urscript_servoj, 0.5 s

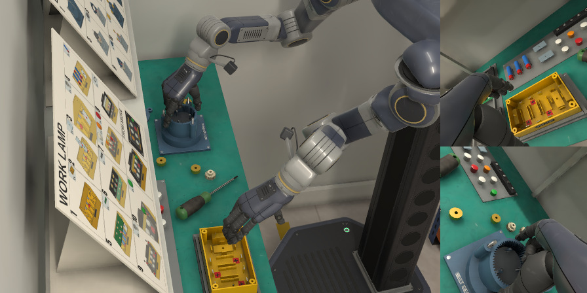R joints 72 36 -81 106 41 -71 -5, 473 -215 856, 0 0 -100, 91 42 0, 63, tips 15 -6 124, 15 100 125, 7 43 74, -10 40 66, -21 39 60. L joints -49 39 76 125 -18 -100 -44, 426 247 939, 0 0 -100, -100 0 0, 96, tips 15 12 123, 21 -106 124, 4 -106 125, -13 -107 122, -28 -104 102. Torso joints 580. Base. Camera 794 1168 2146, -21 -68 -70, -96 27 3
servoj([1.2613, 0.6327, -1.4122, 1.8430, 0.7125, -1.2371, -0.0873]) # right
rq_move(89) # right
set_thumb([0.015, -0.006, 0.124]) # right
set_index([0.015, 0.100, 0.125]) # right
set_middle([0.007, 0.043, 0.074]) # right
set_ring([-0.010, 0.040, 0.066]) # right
set_little([-0.021, 0.039, 0.060]) # right
servoj([-0.8550, 0.6888, 1.3300, 2.1796, -0.3125, -1.7462, -0.7646]) # left
rq_move(0) # left
set_thumb([0.015, 0.012, 0.123]) # left
set_index([0.021, -0.106, 0.124]) # left
set_middle([0.004, -0.106, 0.125]) # left
set_ring([-0.013, -0.107, 0.122]) # left
set_little([-0.028, -0.104, 0.102]) # left
set_torso([0.580])
set_base([0.000, 0.000, 0.0000])

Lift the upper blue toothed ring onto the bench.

servoj([1.2591, 0.6337, -1.4110, 1.8420, 0.7127, -1.2371, -0.0864]) # right
rq_move(159) # right
set_thumb([0.015, 0.017, 0.125]) # right
set_index([0.016, 0.077, 0.126]) # right
set_middle([0.007, 0.043, 0.071]) # right
set_ring([-0.010, 0.040, 0.063]) # right
set_little([-0.021, 0.039, 0.057]) # right
set_base([0.000, 0.000, 0.0003])
